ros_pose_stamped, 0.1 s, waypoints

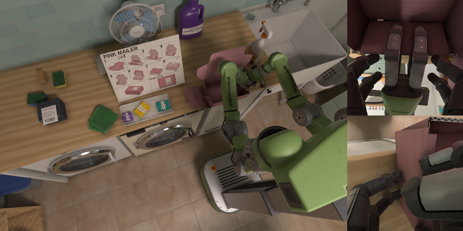R 513 -80 927, 9 44 -90, 3 90 44, 7, tips 18 -11 143, 18 12 144, -18 12 144, -18 -10 143. L 509 -90 994, -3 -71 -70, 100 -4 -1, 84, tips 18 50 146, 18 -50 146, -18 -50 147, -18 50 147. Base. Camera 64 549 2021, 34 -14 -93, -34 -94 2
right_pose: {position: {x: 0.5133, y: -0.0796, z: 0.9268}, orientation: {x: 0.027, y: 0.973, z: 0.225, w: 0.043}}
right_gripper: {position: 0.0069}
right_thumb: {thumb_x: 0.0183, thumb_y: -0.0113, thumb_z: 0.1427}
right_index: {index_x: 0.0184, index_y: 0.0116, index_z: 0.1438}
right_middle: {middle_x: -0.0184, middle_y: 0.0124, middle_z: 0.1444}
right_ring: {ring_x: -0.0184, ring_y: -0.0104, ring_z: 0.1433}
left_pose: {position: {x: 0.5091, y: -0.0897, z: 0.9936}, orientation: {x: 0.664, y: 0.641, z: -0.280, w: 0.266}}
left_gripper: {position: 0.0838}
left_thumb: {thumb_x: 0.0177, thumb_y: 0.0500, thumb_z: 0.1465}
left_index: {index_x: 0.0184, index_y: -0.0498, index_z: 0.1461}
left_middle: {middle_x: -0.0184, middle_y: -0.0495, middle_z: 0.1470}
left_ring: {ring_x: -0.0184, ring_y: 0.0497, ring_z: 0.1468}
base: {forward: 0.0000, left: 0.0000, turn_left: 0.000}

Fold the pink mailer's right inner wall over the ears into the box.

right_pose: {position: {x: 0.5129, y: -0.0806, z: 0.9244}, orientation: {x: 0.027, y: 0.973, z: 0.225, w: 0.040}}
right_gripper: {position: 0.0000}
right_thumb: {thumb_x: 0.0184, thumb_y: -0.0096, thumb_z: 0.1423}
right_index: {index_x: 0.0184, index_y: 0.0005, index_z: 0.1388}
right_middle: {middle_x: -0.0184, middle_y: -0.0002, middle_z: 0.1390}
right_ring: {ring_x: -0.0184, ring_y: 0.0004, ring_z: 0.1384}
left_pose: {position: {x: 0.5083, y: -0.0888, z: 0.9936}, orientation: {x: 0.668, y: 0.639, z: -0.277, w: 0.261}}
left_gripper: {position: 0.0852}
left_thumb: {thumb_x: 0.0187, thumb_y: 0.0498, thumb_z: 0.1469}
left_index: {index_x: 0.0184, index_y: -0.0505, index_z: 0.1468}
left_middle: {middle_x: -0.0184, middle_y: -0.0499, middle_z: 0.1470}
left_ring: {ring_x: -0.0184, ring_y: 0.0495, ring_z: 0.1461}
base: {forward: -0.0001, left: 0.0002, turn_left: 0.001}
